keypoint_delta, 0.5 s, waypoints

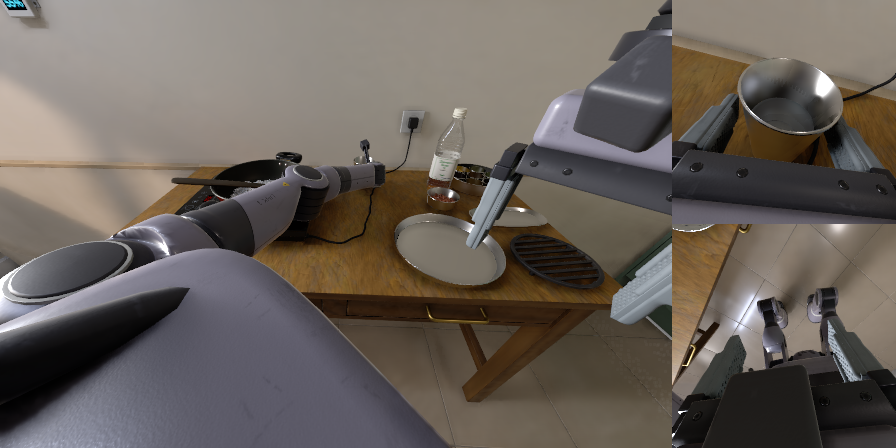R 179 143 133, 0 100 0, 67 0 -74, 94. L 102 354 780, -3 38 93, 100 -1 3, 94. Camera 1173, 0 61 79, 100 0 0

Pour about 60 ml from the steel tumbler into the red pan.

R500500500 L499500505460500498540499501
